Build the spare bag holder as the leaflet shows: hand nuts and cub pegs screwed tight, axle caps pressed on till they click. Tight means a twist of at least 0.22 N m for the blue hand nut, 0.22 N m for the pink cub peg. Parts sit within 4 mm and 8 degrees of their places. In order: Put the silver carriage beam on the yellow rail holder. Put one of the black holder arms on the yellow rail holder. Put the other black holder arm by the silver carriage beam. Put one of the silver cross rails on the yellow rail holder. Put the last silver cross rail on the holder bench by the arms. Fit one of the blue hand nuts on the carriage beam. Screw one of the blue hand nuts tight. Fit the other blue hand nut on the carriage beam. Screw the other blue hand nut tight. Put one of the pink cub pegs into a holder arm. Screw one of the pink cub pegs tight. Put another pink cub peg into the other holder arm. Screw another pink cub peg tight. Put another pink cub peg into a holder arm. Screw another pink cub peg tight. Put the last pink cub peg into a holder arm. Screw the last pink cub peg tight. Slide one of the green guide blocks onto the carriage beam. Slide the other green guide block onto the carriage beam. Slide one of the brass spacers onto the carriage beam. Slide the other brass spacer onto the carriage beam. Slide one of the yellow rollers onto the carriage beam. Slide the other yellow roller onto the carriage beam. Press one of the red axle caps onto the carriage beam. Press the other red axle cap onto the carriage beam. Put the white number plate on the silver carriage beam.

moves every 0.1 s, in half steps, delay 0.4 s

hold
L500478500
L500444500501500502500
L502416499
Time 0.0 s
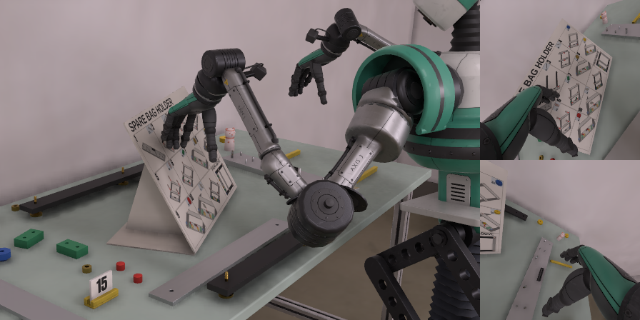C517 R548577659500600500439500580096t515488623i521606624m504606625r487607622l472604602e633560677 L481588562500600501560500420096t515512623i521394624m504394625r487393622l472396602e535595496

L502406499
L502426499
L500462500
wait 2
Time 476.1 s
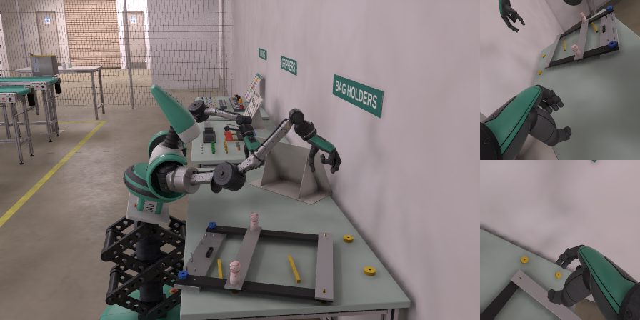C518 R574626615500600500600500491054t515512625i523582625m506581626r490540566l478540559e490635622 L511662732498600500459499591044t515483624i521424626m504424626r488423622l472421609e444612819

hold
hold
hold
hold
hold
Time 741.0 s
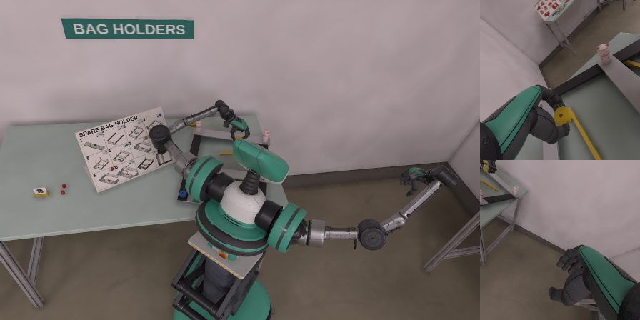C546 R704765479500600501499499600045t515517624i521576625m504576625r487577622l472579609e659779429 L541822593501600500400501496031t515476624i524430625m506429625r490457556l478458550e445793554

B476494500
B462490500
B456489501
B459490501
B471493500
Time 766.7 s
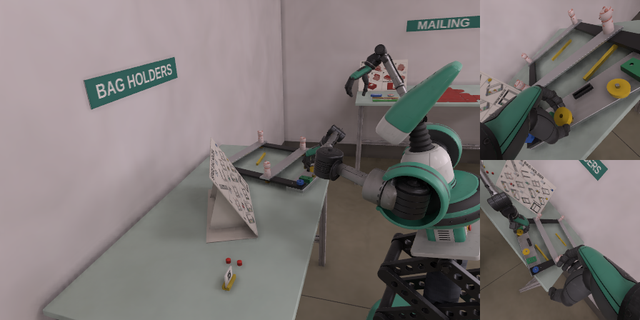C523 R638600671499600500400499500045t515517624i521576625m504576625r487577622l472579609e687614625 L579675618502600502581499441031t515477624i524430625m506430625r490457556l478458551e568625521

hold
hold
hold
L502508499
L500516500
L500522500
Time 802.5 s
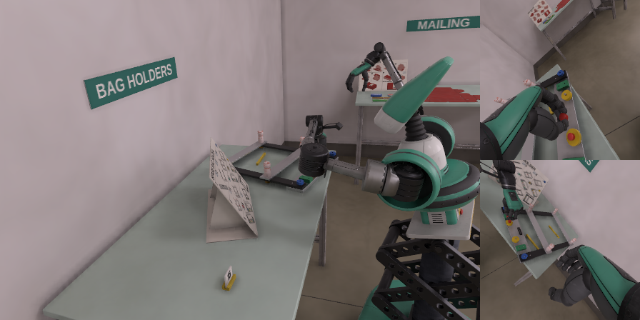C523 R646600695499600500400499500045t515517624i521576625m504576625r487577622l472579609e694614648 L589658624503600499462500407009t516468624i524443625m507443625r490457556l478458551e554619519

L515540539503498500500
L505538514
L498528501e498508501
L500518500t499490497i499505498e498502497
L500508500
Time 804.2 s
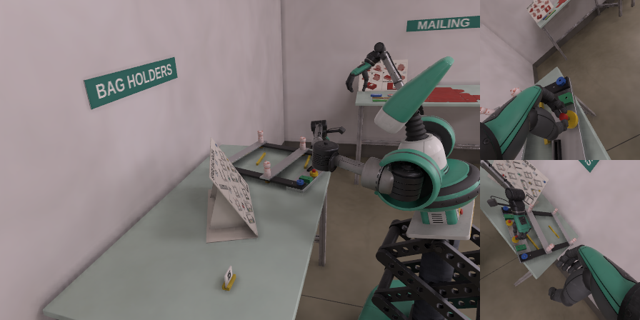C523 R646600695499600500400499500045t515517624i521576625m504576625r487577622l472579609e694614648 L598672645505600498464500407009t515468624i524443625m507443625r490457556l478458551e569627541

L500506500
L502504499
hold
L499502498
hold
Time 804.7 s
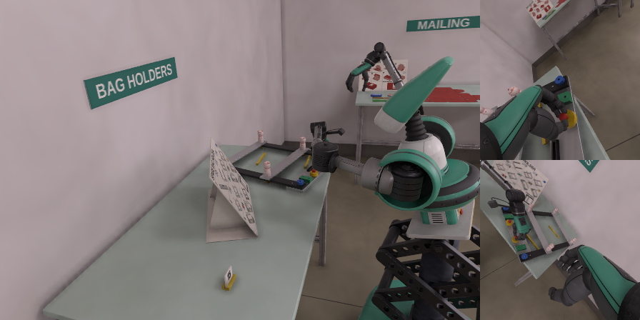C523 R646600695499600500400499500045t515517624i521576625m504576625r487577622l472579609e694614648 L598674645505600499464500407009t516468624i524443625m506444625r490457556l478458551e570627541

L500500500
hold
Lt501487496i499507498m500506497l500500501
Lt502478492i498511496m499510495r500500501
L500500500t502473490i497513495m499513494
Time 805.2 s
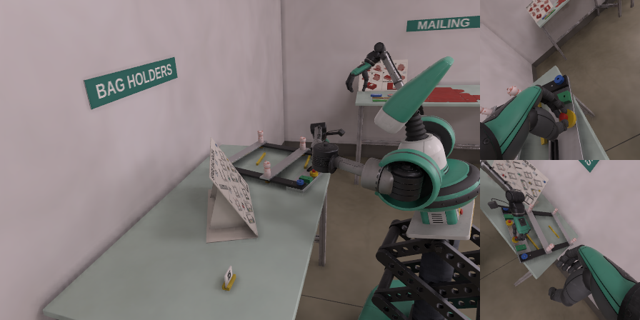C523 R646600695499600500400499500045t515517624i521576625m504576625r487577622l472579609e694614648 L598675645505600499464500407009t516467624i524443625m506444625r490457556l478458551e569628541

L500502500t502474490
Lt502475490m500511494r500500499
L500504500t502478491
L500506500t501480492i497512495m500509495l501500499
L500510500t501481493i498511496m500508496
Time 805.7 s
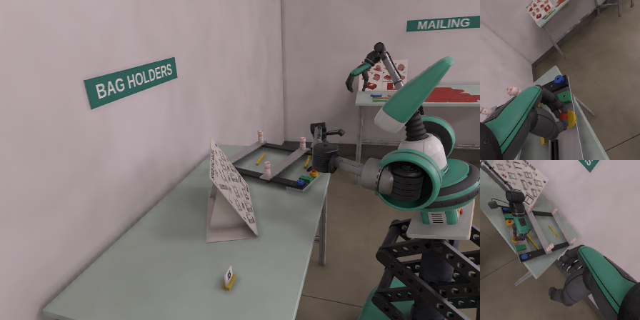C523 R646600695499600500400499500045t515517624i521576625m504576625r487577622l472579609e694614648 L598675645505600499464500407007t516466624i525444625m505444624r490457557l478458551e569628541

L500512500t501482493i498510496
L500514500t501482494m500507497
L500516500i497509497
L500516500
hold
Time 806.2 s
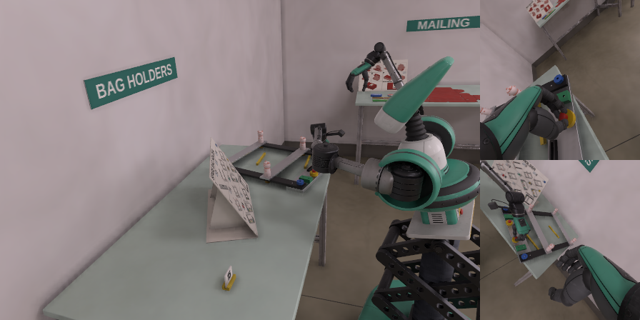C523 R646600695499600500400499500045t515517624i521576625m504576625r487577622l472579609e694614648 L598675645505600499464501407007t516467624i524444625m505445624r490457556l478458551e569628541

hold
hold
hold
L500512500
L500506500
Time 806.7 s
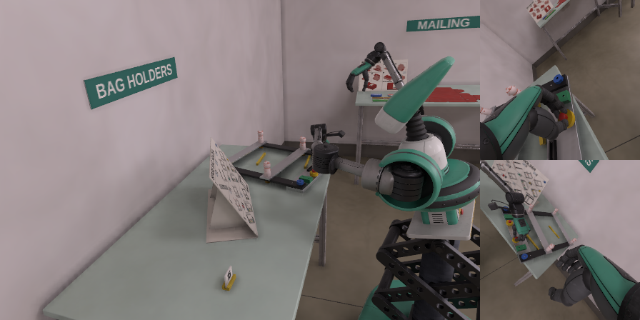C523 R646600694499600500400499500045t515517624i521576625m504576625r487577622l472579609e694614648 L598676645505600499464501407008t516467624i524444625m505445624r490457556l478458551e569629541

L500502500
L500496500
L500494500t500482494
L500492500i498510496m500507497
hold
L500492500t500483494m500506497
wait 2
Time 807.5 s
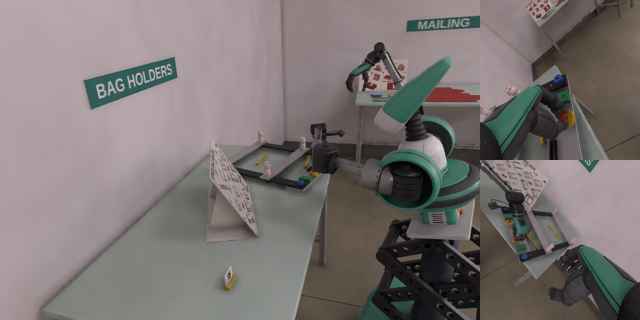C523 R646600695499600500400499500045t515517624i521576625m504576625r487577622l472579609e694614648 L598675645505600498464500407008t516467624i524443626m505445625r490457556l478458551e569628541

Lt500484495i498509497
hold
L500494500
hold
Lt500488496i499506497m500504498
L500494500502500503500t500496499i500502499m500501499
L500494500505500504500t500501500i500499500m500499500
Lt500501500i499499500m500499500
L500496500501500502500t500501499i499498500m500498500
L502490499t500502500i500498500m500497500
L499478496t500505500i500493500m500492500r500501501l500501501
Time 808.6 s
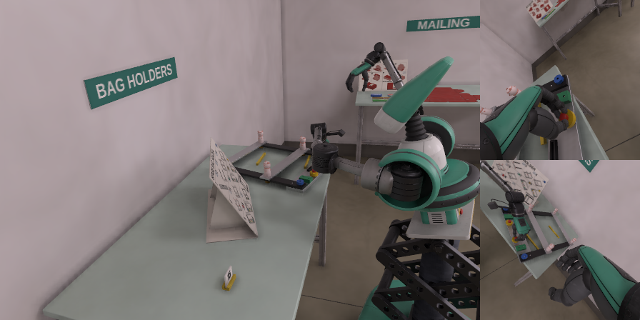C523 R646600695499600500400499500045t515517624i521576625m504576625r487577622l472579609e694614648 L598675645504600500464501407010t516468625i525443626m506444625r490457556l478458551e569628541

L493460483t500508500i500489500m500489500r500501502e488474486
L483446465t500505500i500491500r500502506l500501504
L470450440t499502500r500501504l501503505
L457464418i500499500l501501506
L451476405t500499500m501499500r500502503e439488413
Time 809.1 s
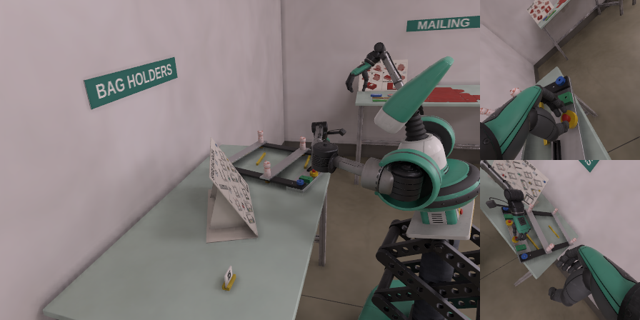C523 R646600695499600500400499500045t515517624i521576625m504576625r487577622l472579609e694614648 L598671645503600501464502407020t516473624i524437626m506438625r490458556l478459551e568625539

L448482402497502500500t500499500r500502503l500499503e445492404
L450488401r500501503l500500502e454498406
L450490401499502498500r500500502e461504405
L452492400499502498500e467506401
L450492401r500499501e475510401
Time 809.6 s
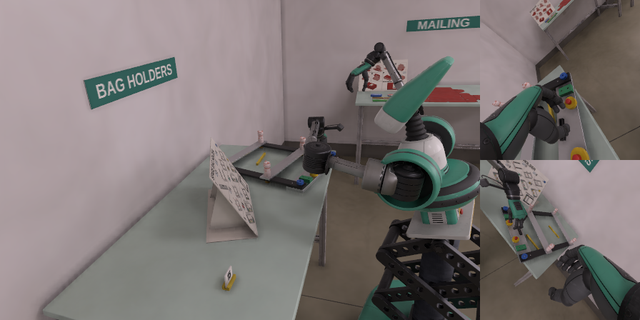C523 R646600695499600500400499500045t515517624i521576625m504576625r487577622l472579609e694614648 L589662630502600502464502407031t515476624i524430626m506431625r490460562l479461558e557621525

L450494401497502500500r500499501e482510405
L448494402e490510405
L450494401497502500500e497510405
L450492401e502512406
L450492401e509510408
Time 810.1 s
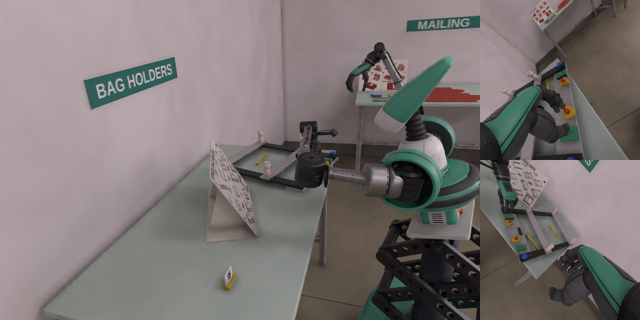C523 R646600695499600500400499500045t515517624i521576625m504576625r487577622l472579609e694614648 L576659605502600502463502407030t515476624i524430626m507431625r490461565l478461560e548622500

L450494401497502500500e515510409
L448492402e520512410
L451494405499502498500e524510420
L462496424499502498500
L473496448
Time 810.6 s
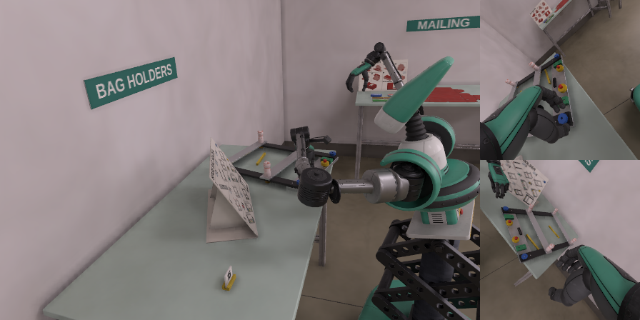C523 R646600695499600500400499500045t515517624i521576625m504576625r487577622l472579609e694614648 L562657578501600502462502408030t515476624i524430626m507431625r490460566l478461560e548625471

L487500475
L494500492
hold
hold
hold
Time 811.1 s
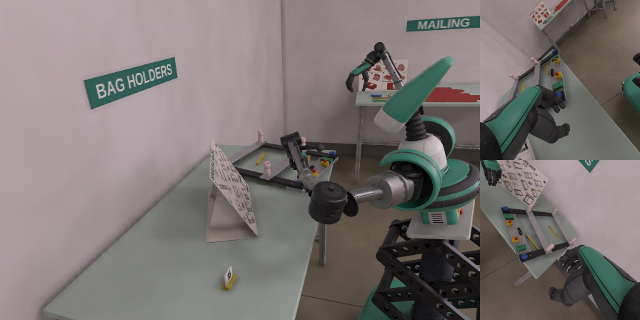C523 R646600694499600500400499500045t515517624i521576625m504576625r487577622l472579609e694614648 L553655560501600502461502408030t515476624i524430626m507431625r490460566l478461560e552626457

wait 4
B502498503
B507493513
B514487528
B522480543
B528474556
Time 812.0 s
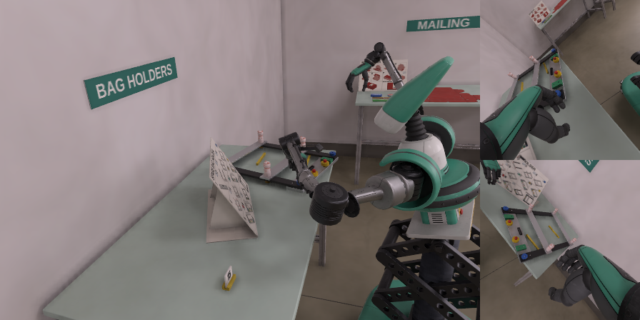C523 R646600695499600500400499500045t515517624i521576625m504576625r487577622l472579609e694614648 L552655559501600501461502408030t515476624i524430626m507431625r490460566l478461560e553627457

L498502504 B534469566
B538467573
B540465577
B540465578
B538466575
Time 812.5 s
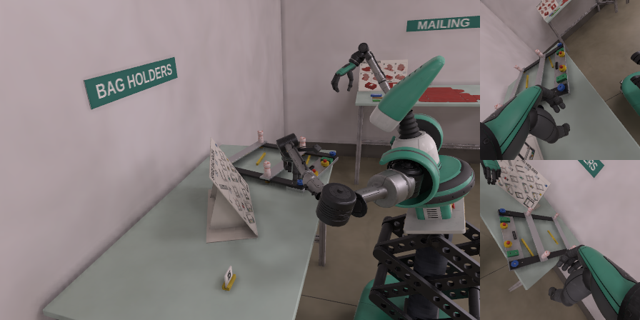C523 R624600702499600500401499489045t515517624i521576625m504576625r487577622l472579609e677614661 L546655556501600501471502404030t515476624i524430626m507431625r490460566l478461560e558627455

B535469568
B530473558
B523479545
B515485531
B508492515
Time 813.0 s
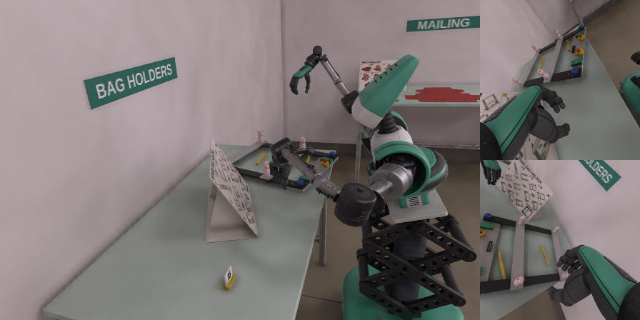C523 R569601709499600499407499463045t515517624i521576625m504576625r487577622l472579609e632614684 L532656548501600501497501400030t515476624i524430626m507431625r490460566l478461560e571627453

hold
hold
hold
hold
hold
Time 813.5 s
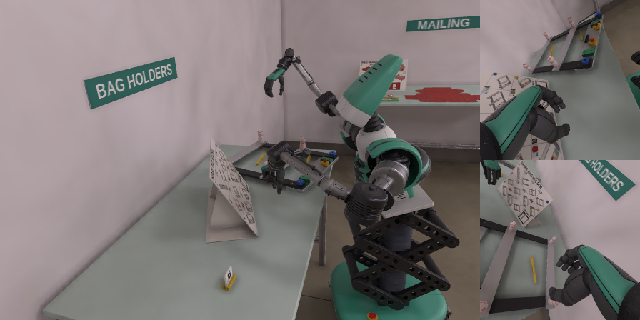C523 R540601706500600499413499450045t515517624i521576625m504576625r487577622l472579609e605614690 L526656542501600502512501401030t515476624i524430626m507431625r490460566l478461560e578627454

hold
hold
L490500481500494500500t500498500i500502500m500501501
L478500460498486500500t500497499i500503499m500501500
L464500433498476498500t500492498i499505499m500503499r500500498l501500498
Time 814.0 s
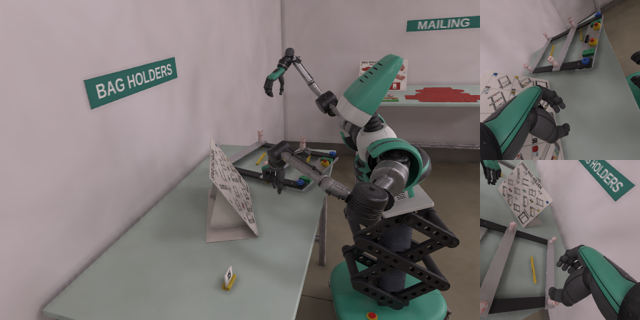C523 R540600706499600499413499451045t515517624i521576625m504576625r487577622l472579609e606614691 L526656542501600502512502401030t515476624i524430626m507431625r490460566l478461560e578627454

L455500418500470500500t500499500i500502500m500501500r500500501l501500500
L449500406500466500500t500496500i500502500m500503500r500500499l500500499
L451500406500466500500t500504501i500498500m500500501r500500501l500500501
L451502406498466500500t500503501i500498500
L450502408498466500500
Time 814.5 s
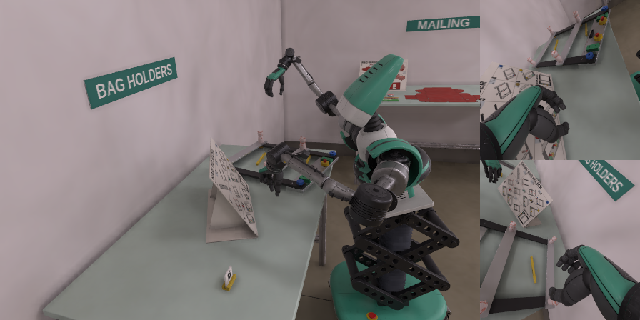C523 R540600706499600499413499451045t515517624i521576625m504576625r487577622l472579609e606614691 L521656533501600501523501403022t515470623i523434625m507432625r490460565l479461559e583627451

L449500406498466500500
L450500408500466500500e515494493
L449500406500466502500
L449500406498466502500
L452500408498466500500
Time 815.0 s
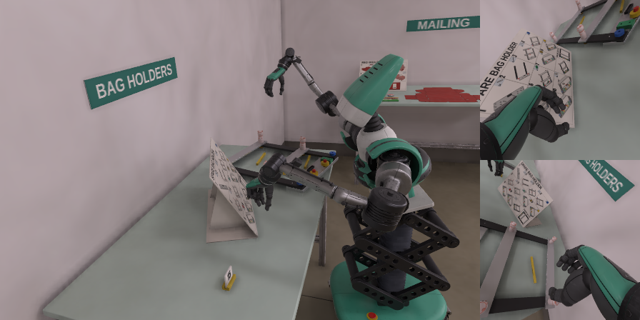C523 R540600706499600499413499451045t515517624i521576625m504576625r487577622l472579609e606614690 L509656512501600501548500412026t515474624i524433625m507433626r490460566l479461559e588628448

L450500408498466500500
L450502408498466502500
L450504408498466502500
L450508408498468502500
L452512412500468500500
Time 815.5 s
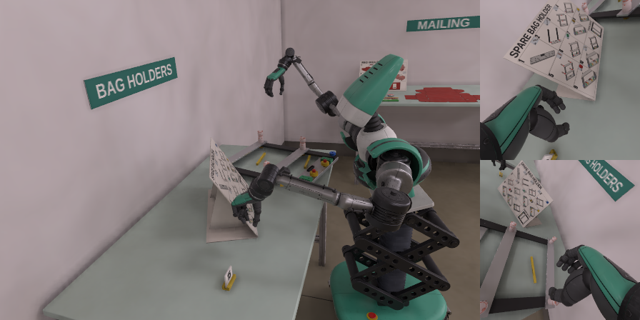C523 R540600706499600499413499451045t515517624i521576625m504576625r487577622l472579609e606614690 L494656486501600501574500433026t515474625i524433625m507433626r490460566l479461560e589628447

L457524422500472500500e477494514
L466534439498476502500e481500510
L479538464e492506505
L493538489
L500528500
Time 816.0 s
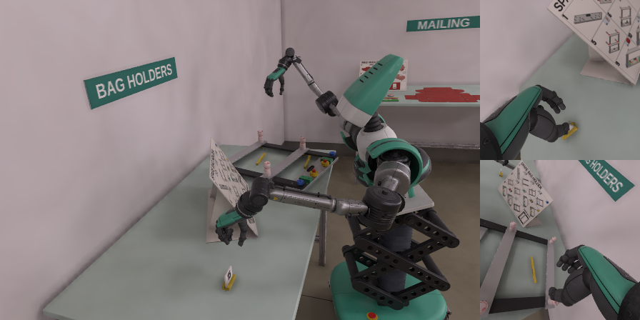C523 R540600706499600500413499451045t515517624i521576625m504576625r487577622l472579609e606614690 L482658465500600502589500455026t515474625i524433625m507433626r490460566l479461560e584628450

L500518502
L500508500500498500500
L500504500
hold
hold
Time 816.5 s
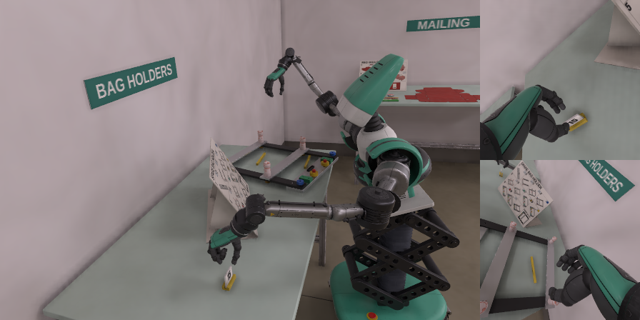C523 R540600706499600499413499451045t515517624i521576625m504576625r487577622l472579609e606614691 L477667456500600501593501464026t515474625i524433625m507433626r490460566l479461560e582629451

L504500500
L508500501
L512500501
L512500503
L508500501
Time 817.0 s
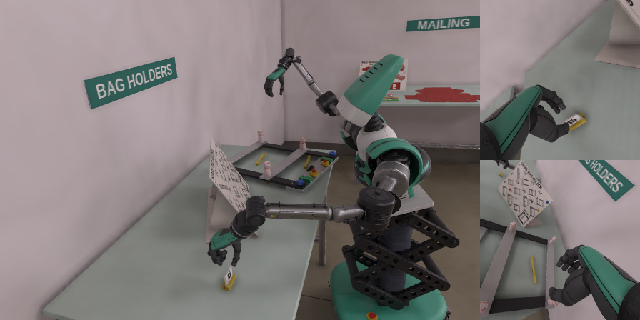C523 R540600706499600499413499451045t515517624i521576625m504576625r487577622l472579609e606614691 L477668456500600501594501465026t515474625i524433625m507433626r490460566l479461560e582629451

hold
L502498500
L502498500500498500500
hold
hold
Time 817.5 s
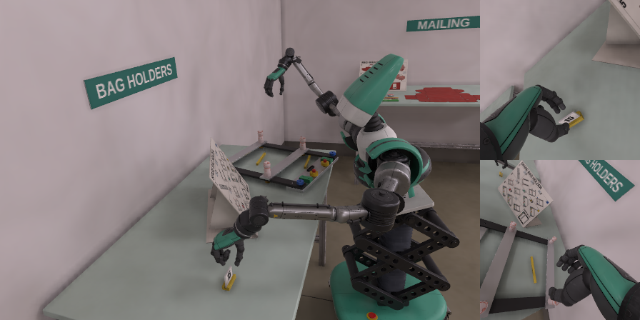C523 R540600706499600499413499451045t515517624i521576625m504576625r487577622l472579609e606614691 L479668457500600501594501465026t515474625i524433625m507433626r490460566l479461560e585629449

L494500499502500500500
L488500497
L486500497
L488500497
L492500497
hold
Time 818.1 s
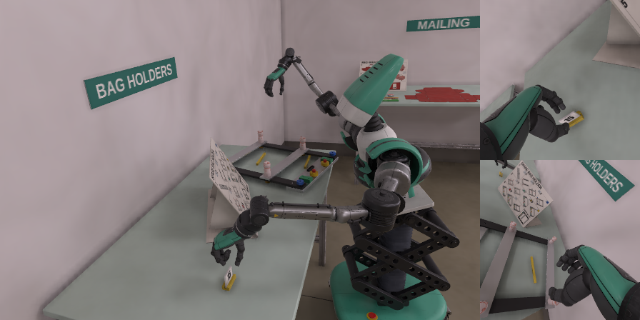C523 R540600706499600499413499451045t515517624i521576625m504576625r487577622l472579609e606614691 L479668457500600502594501466026t515474625i524433625m507433626r490460566l479461560e585629449

L498498500
hold
hold
hold
L502514500500494500500
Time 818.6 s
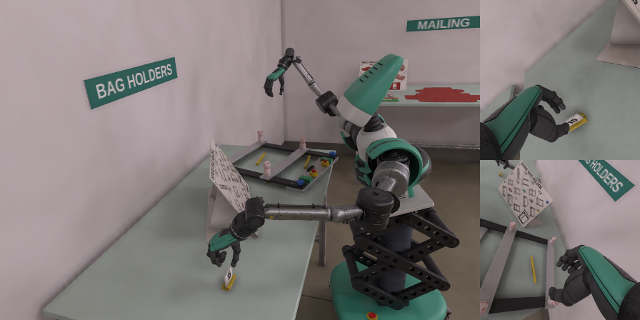C523 R540600706499600499413499451045t515517624i521576625m504576625r487577622l472579609e606614691 L476669456500600502594501466026t515474625i524433625m507433626r490460566l479461560e582629451

L502530500500488500500
L502542500500490500500
L500540498
L500532498
L500520500
L500510502
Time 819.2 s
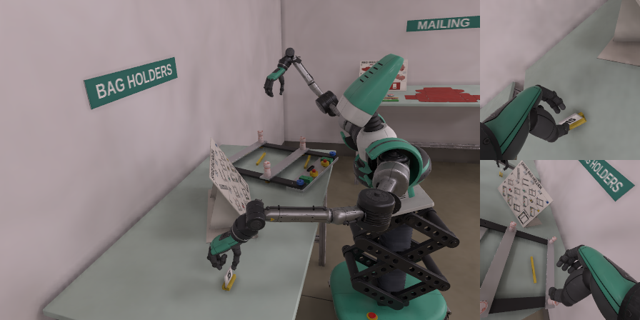C523 R540600706499600499413499451045t515517624i521576625m504576625r487577622l472579609e606614691 L476672456500600502596501471026t515474625i524433625m507433626r490460566l479461560e582630451

L502504500
L502502500
hold
L500500500
hold
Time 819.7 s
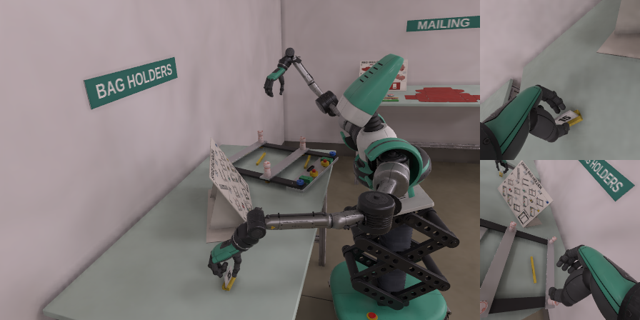C523 R540600706499600499413499451045t515517624i521576625m504576625r487577622l472579609e606614691 L476679456500600502596501472026t515474625i524433625m507433626r490460566l479461560e583632450

Lt500496500i500502500m500503500
Lt500494500i500504500m500506500
Lt500494500i500504500
Lt500495500i500505500m500506500
Lt500495500i500505500m500506500
Lt500495500i500505500m500506500
Lt500495500i500505500m500506500
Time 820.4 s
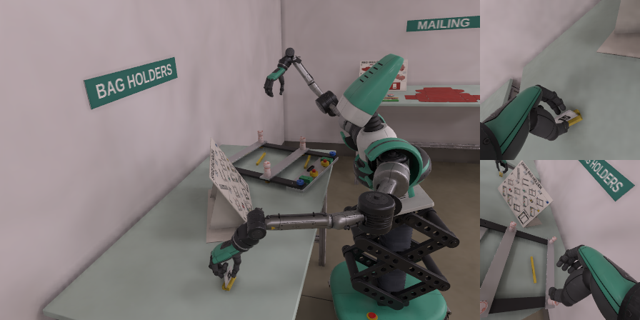C523 R540600706499600499413499451045t515517624i521576625m504576625r487577622l472579609e606614691 L476679456500600502596501472019t515470625i524435625m507437626r490460566l479461560e583632450

Lt500495500i500505500m500506500
Lt500499499i500505500m500502499
Lt500500499i500505500
Lt500493498i500501499m499505498
Lt501485496i499503498m499508497r500500498l500500498
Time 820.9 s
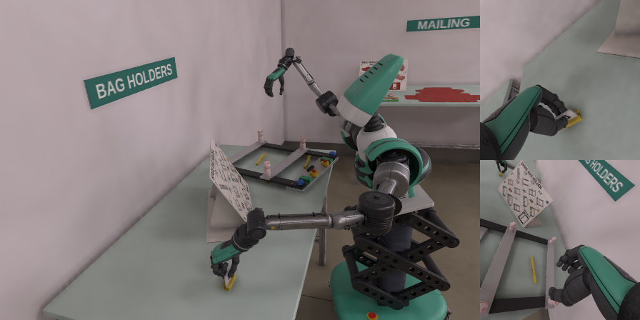C523 R540600706499600499413499451045t515517624i521576625m504576625r487577622l472579609e606614691 L476679456500600502596501472004t515463625i524443625m507445626r490460566l479461560e583632450

Lt502479493i498506497m499510496r500500497
Lt502479492i498508497m499511494r500500497l501500497
Lm499512494r500500497
Lr500500497l501499498
Lr500500497l500500498
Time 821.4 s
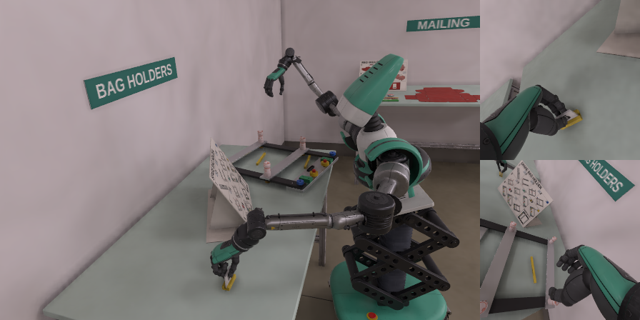C523 R540600706499600499413499451045t515517624i521576625m504576625r487577622l472579609e606614691 L476679456500600502596501472000t515461625i524446625m507446626r490460564l479461558e583632450

hold
Lr500500497l500500498
L500498500
L500492500r500499498l500499498
L500486500
L500476500
L502468502r499499499l500499499
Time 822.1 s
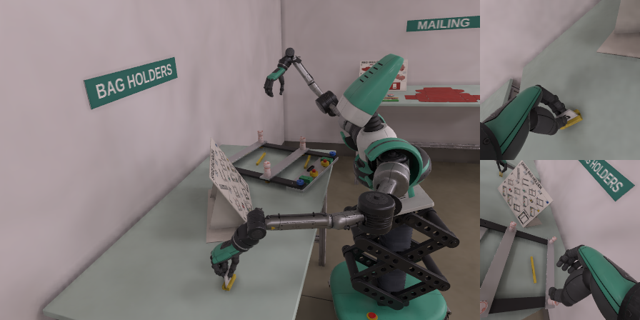C523 R540600706499600499413499451045t515517624i521576625m504576625r487577622l472579609e606614691 L476679456500600502596501472000t515461625i524446625m508446626r491460559l479460554e583632450

L507454513500502500500
L517448531
L531450557500504500500r500499499
L545456578500506500500
L552464592500506500500
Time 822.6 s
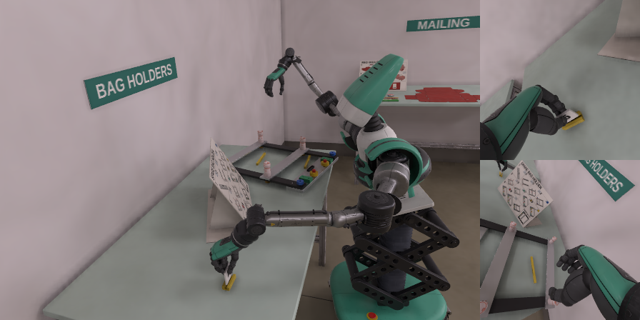C523 R540600706499600499413499451045t515517624i521576625m504576625r487577622l472579609e606614691 L476674456500600502596501472000t515461625i524446625m508446626r490459557l478459552e583631450

L553470596500506500500
L553476598500506500500e527490488
L553480598500506498500
L555480597502508498500
L555482598502508498500
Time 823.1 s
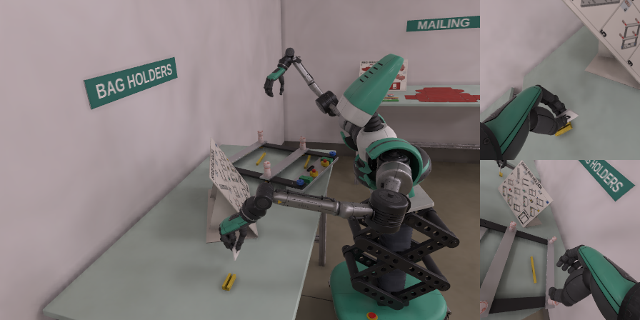C523 R540600706499600499413499451045t515517624i521576625m504576625r487577622l472579609e606614691 L485663471499600501595501468000t515461625i524446625m508446626r490458556l478458551e590629447

L555480597502506500500
L553480598500506500500
L553480598500506498500
L553480598502508498500
L553482596502508498500e477484510
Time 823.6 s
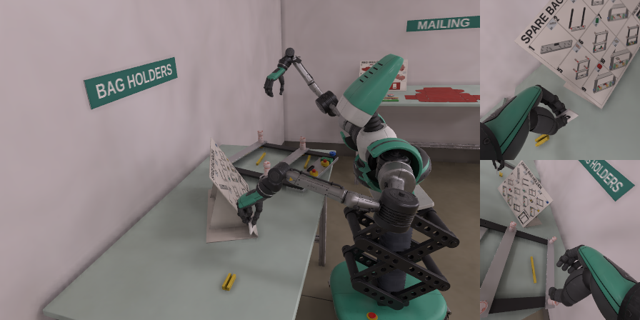C523 R540600706499600499413499451045t515517624i521576625m504576625r487577622l472579609e606614691 L499658495500600501593500463000t515461625i524446625m508446626r490458556l478458551e595628445

L553482596500506500500
L555480596500506500500
L553482594502506498500
L541484575502506498500
L527490550500504500500
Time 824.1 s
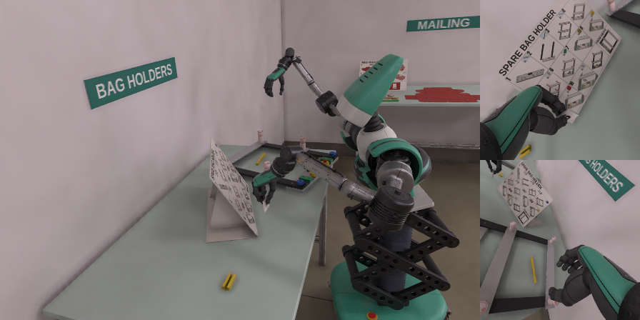C523 R540600706499600500413499451045t515517624i521576625m504576625r487577622l472579609e606614691 L514653520500600501590500457000t515461625i524446625m508446626r490458556l478458551e591626447

L514494523
hold
hold
L500500500
hold
